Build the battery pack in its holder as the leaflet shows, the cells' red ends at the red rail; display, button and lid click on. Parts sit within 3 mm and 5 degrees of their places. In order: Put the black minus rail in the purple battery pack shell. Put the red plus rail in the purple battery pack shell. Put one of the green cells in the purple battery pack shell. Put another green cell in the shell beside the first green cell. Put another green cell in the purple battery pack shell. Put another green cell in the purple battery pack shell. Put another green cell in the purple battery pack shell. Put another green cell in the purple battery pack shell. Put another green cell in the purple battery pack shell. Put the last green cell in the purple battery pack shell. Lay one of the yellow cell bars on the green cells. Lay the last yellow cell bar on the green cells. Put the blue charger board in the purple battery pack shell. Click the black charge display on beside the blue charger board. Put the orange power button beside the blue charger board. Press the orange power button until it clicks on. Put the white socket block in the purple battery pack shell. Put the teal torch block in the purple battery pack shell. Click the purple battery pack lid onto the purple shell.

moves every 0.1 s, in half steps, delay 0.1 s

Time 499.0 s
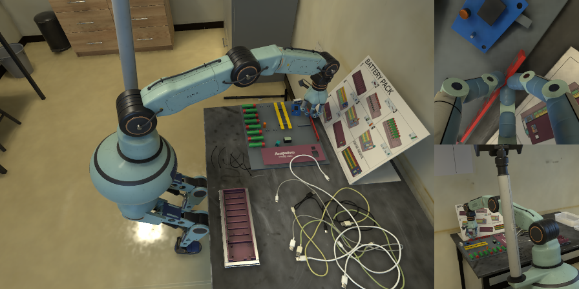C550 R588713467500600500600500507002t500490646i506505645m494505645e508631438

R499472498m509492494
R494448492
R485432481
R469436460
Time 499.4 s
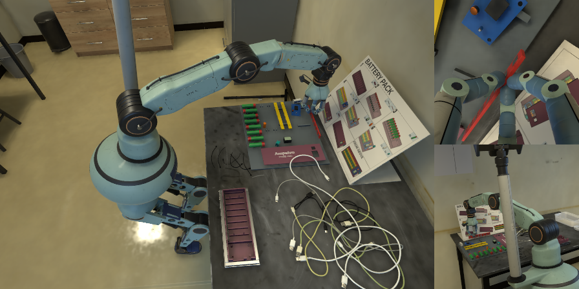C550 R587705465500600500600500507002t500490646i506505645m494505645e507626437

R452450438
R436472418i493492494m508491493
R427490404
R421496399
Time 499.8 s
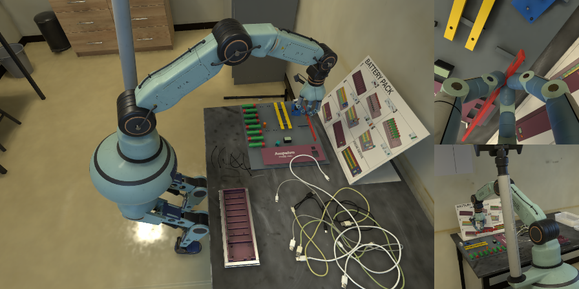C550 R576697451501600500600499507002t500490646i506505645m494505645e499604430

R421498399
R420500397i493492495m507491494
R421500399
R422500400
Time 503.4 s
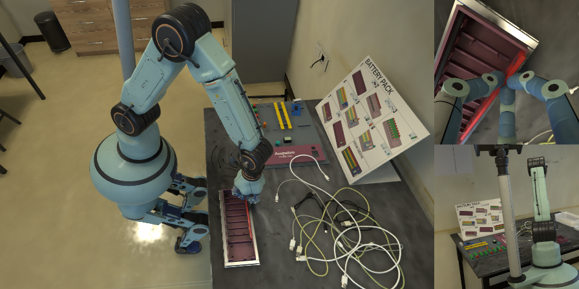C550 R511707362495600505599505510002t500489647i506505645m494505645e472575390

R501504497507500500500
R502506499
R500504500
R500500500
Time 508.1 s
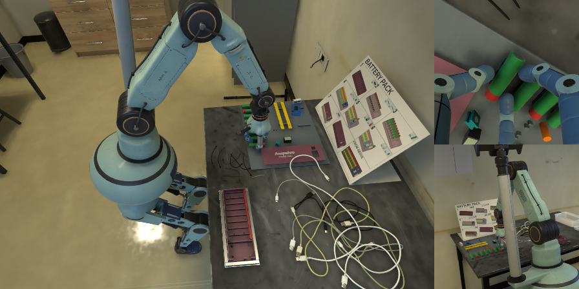C550 R525715428500600500492500600033t500476647i521512647m479512647e479579418

hold
R500504500i501500500
hold
Rt500502500i499500500
Rt500505500i496498500
R499502503t500505500
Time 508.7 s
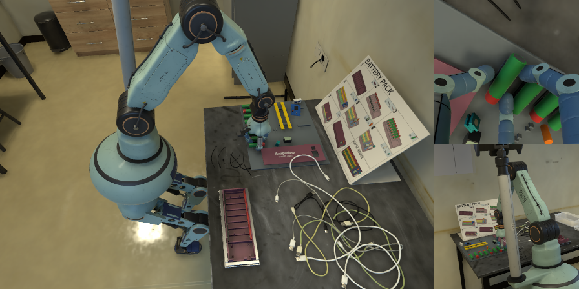C550 R525716428500600500492500600032t500476647i521512647m479511646e480579418

Rt500501499i498499499m502500499
Rt500503498i494497497m507498498
Rt500505498i494497497m508497498
R500502500t500506498i495497498
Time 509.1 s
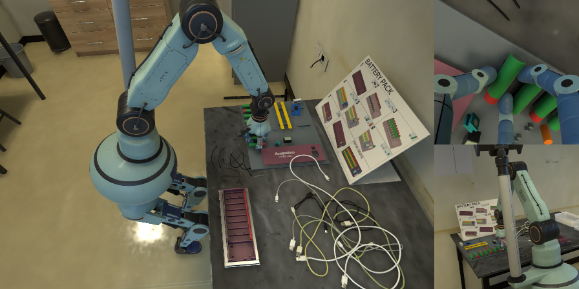C550 R525716428500600500492500600027t500479646i518511646m480510646e480579418

Rt500506498m503498499
Ri498496499m502497499
Rm501497499
hold
R500492500
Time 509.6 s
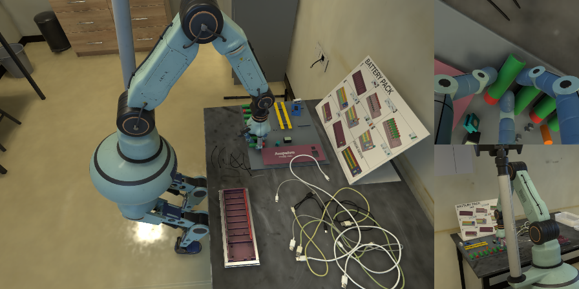C550 R525716428500600500492500600023t500480646i516510645m484510645e480579418

R500480500
R498458494i499495499m501496499
R493434486503500501500
R485430462506500498500
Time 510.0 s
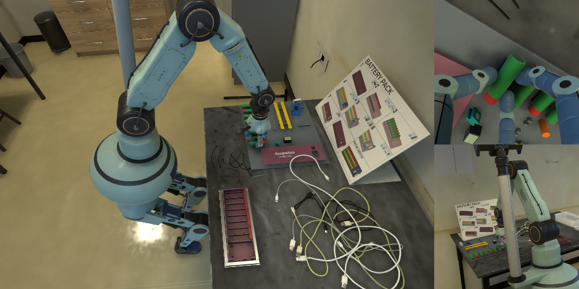C550 R525711428500600500492500600023t500480646i516510646m483510645e477577418

R471446435511500498500
R461466408515500497500t500505498i496497498m504498498
R453486389519500497500
R448498378521498496500
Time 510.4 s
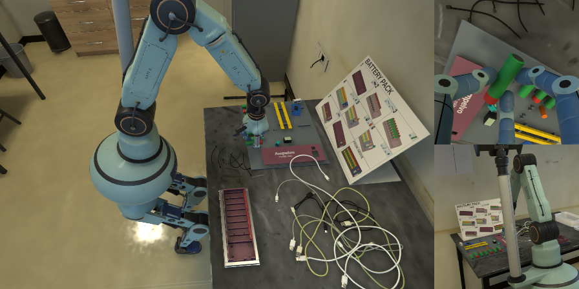C550 R520699415502600508492492599023t500479646i516510646m484510645e465568411

R448500374521498496500m502497499
R447502377519498497500
R448506378519498497500
R455516396516498499500i498496499m501496500
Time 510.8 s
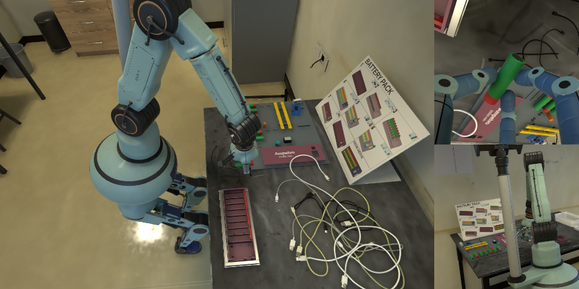C550 R509699389506597524491476597021t500480646i515510645m485510645e462568399

R463528414513500498500
R476532446507500500500
R488526472503498501500i497497498m502498498
R495516489500498500500
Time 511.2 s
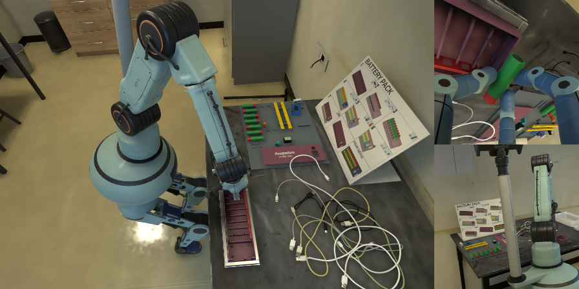C550 R501704371507593535490466594021t500479646i514510645m485510646e466572386

hold
hold
R500502500
R502510499
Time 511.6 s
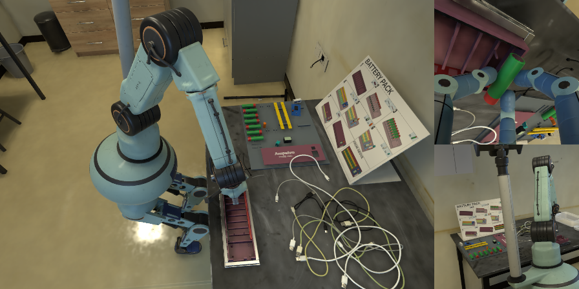C550 R500706369507593535489466593021t500479646i513510645m485510644e467574384

R502516499
R499514498
R494508499499500503500
R497504499498500511500
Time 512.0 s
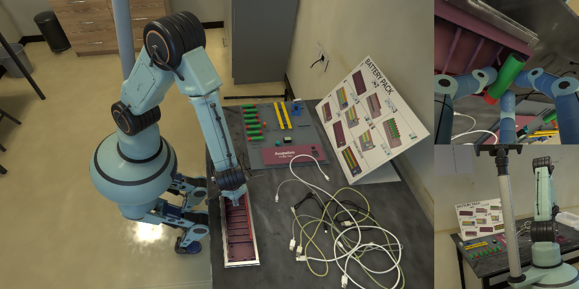C550 R500708369507593535489466593020t500479646i512510644m485510644e468575382

R503502501499500520500i501497500m502497499
R506502501498500516500
hold
Ri499497499m501497500
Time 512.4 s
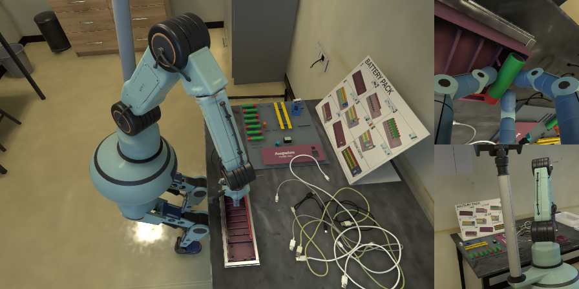C550 R500709369497594534493466594020t500479646i513510644m486510644e471576383

hold
Rt500504499i499498500m500498500
Rt500501500i500499500m500499500
Rt500499500i501501500m499501500
Rt500498499i503502500m497502500
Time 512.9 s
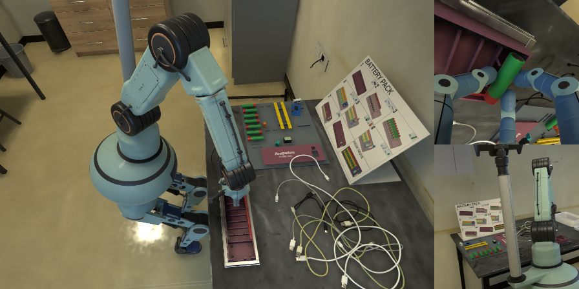C550 R500709369498594534493466594020t500479647i513510644m486510644e471576383

R498500501t500498499
hold
hold
R500498500i503500501m497500501
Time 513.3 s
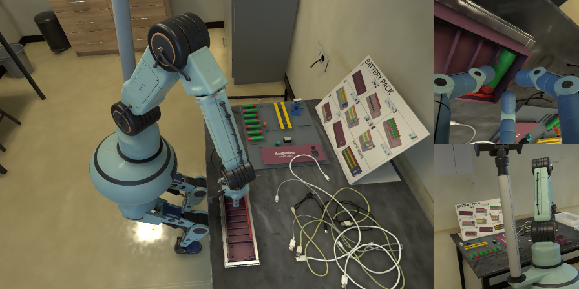C550 R500709369498594534493466594026t500476646i515511644m484512644e471576383

R500494500i504500502m497500502
R500484500i504501502m496500502
R502472503i503501501
R509454521497500499500
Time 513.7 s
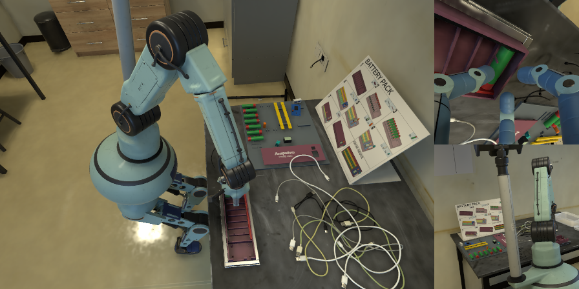C550 R500706369497594534493466594030t500476646i519512646m480512646e470576384

R516444542494500499500
R524456573490500499500i501500500
R534476595486500500500
R539490611486500500500
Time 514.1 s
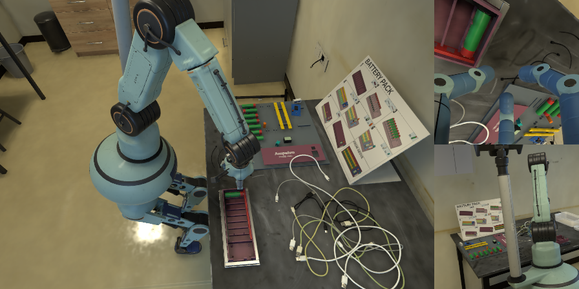C550 R504697381498596528493472596032t500476646i521512646m479512646e463569394

R544496617484500498500
R543502620484500498500
R543506620484500498500
R545520619484500498500
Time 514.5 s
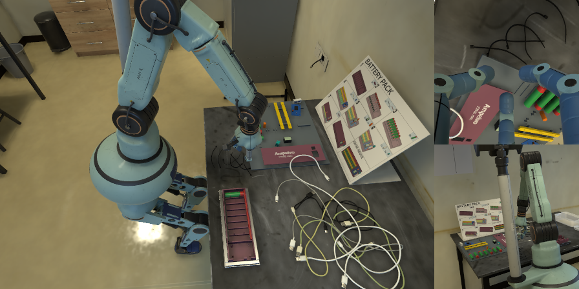C550 R513696406498599515493485599032t500476646i521512646m479512646e461567406

R543538620484500498500
R539554611486500497500
R532558589489500498500
R523548564493500497500
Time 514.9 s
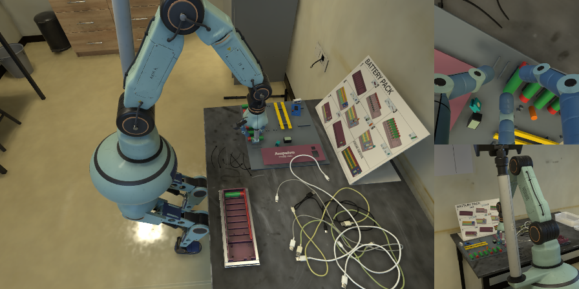C550 R522705430499600503492497600032t500476646i521512646m479512646e470571415

R515532538496500498500
R505516516
hold
hold
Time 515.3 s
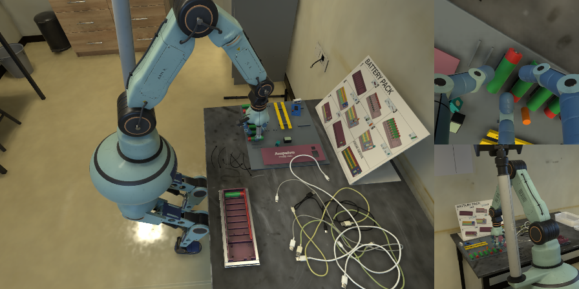C550 R524710437500600500492500600032t500476646i521512646m479512646e477577421

hold
R502514499
R502528499
R502528499
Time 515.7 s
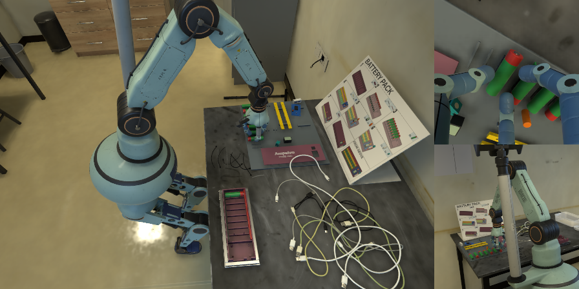C550 R525713437500600500492500600032t500476646i521512646m479512646e477578421

R500518500
R499508498
hold
Rm499501501
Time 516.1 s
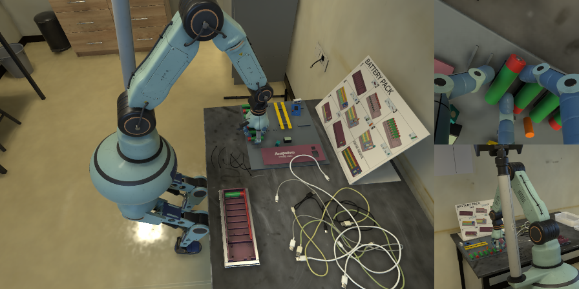C550 R525716436500600500492500600032t500476646i520512646m479512646e480580422

Ri501500501
Rt500504501i497498501
hold
R499504503t500505500i496497500m500501500
Rt500501498i496498498m505498498
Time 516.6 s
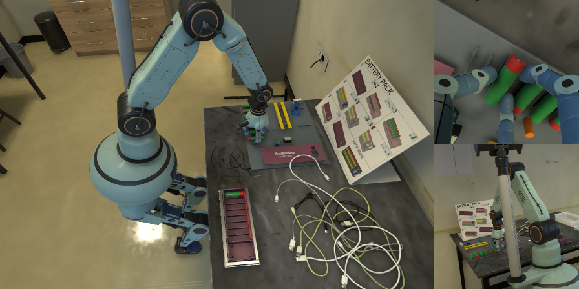C550 R525716437500600500492500600029t500479647i519511647m479512647e480580422

Rt500504497i493496496m508497497
Ri494497497
Rt500505498i495497498
Ri497497499m504497499
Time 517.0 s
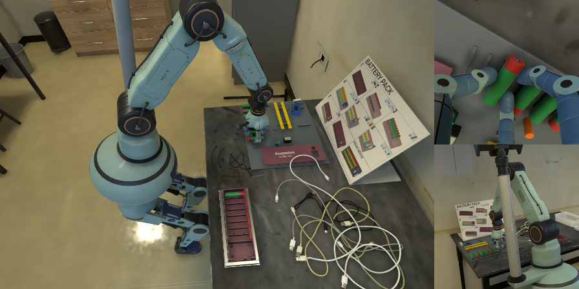C550 R525716437500600500492500600024t500479646i516510645m483510645e480580422

Rt500505498m503497499
R500500500i498496499
R500498500
R500488500
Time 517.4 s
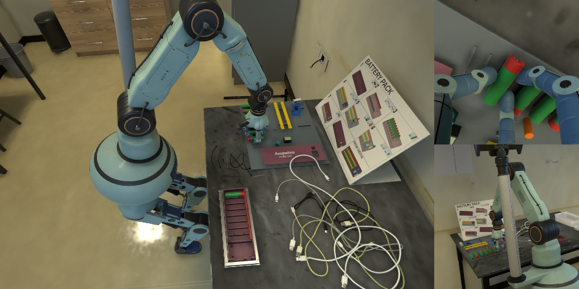C550 R525716437500600500492500600023t500479646i516510646m483510645e480580422

R500472500m502496499
R498448494500508500500
R495430484500518500500
R490436466503538501500
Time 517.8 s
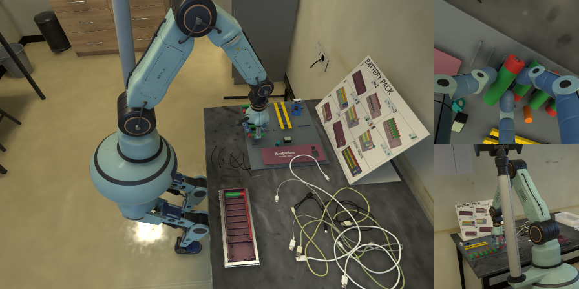C550 R524708436500600500497500600023t500479646i516510646m483510646e476576421

R485452448506560501500i499495499m501496499
R479474432508578502500
R477490422508590502500
R474498417509596503500
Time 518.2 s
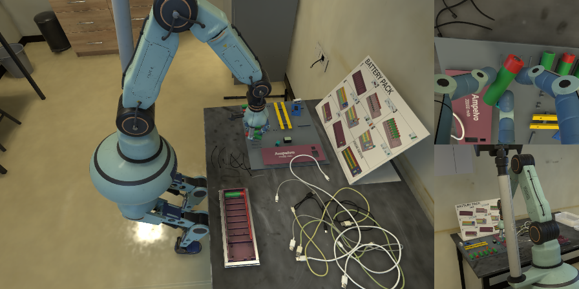C550 R521699424501600505544495590023t500479646i516509646m483510646e466569415

R474500417508596504500
R475500416509598506500
R474502417510598508500
R474500417511598509500
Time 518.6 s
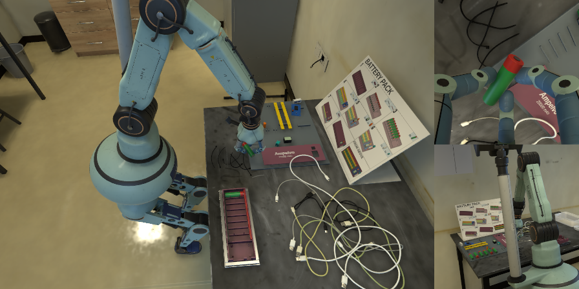C550 R515699404504599512596493528023t500479646i516509646m483509646e462567407

R473500415512596511500
R474500417510594512500
R475500418510594515500
R475500418511596517500
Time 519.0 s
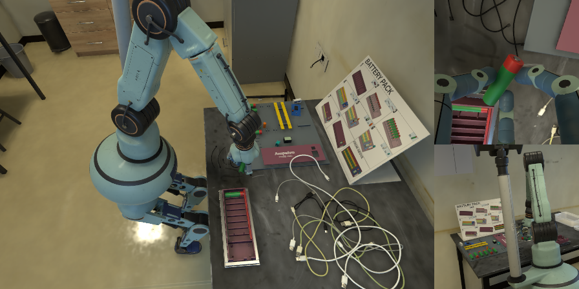C550 R510699388505598518594501465023t500479646i516509646m483509646e461567402

R475502418513594516500
R475504418514592517500
R476510420513588520500
R480522434509574518500
